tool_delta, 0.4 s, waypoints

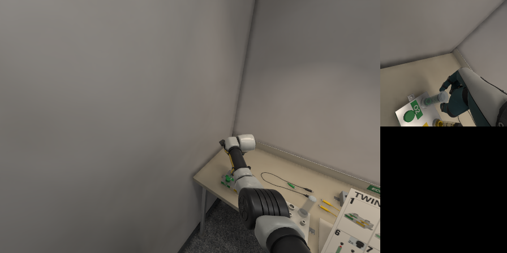R 258 567 618, 1 100 0, 19 0 98, 12, tips 1 25 123, 18 59 125, 6 45 69, -10 42 62, -22 41 56. Base. Camera 719, 0 49 87, 100 0 0

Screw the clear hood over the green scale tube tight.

R497499499500499501510t514494501i497508500m500500499r500500500l500500500 B500500500
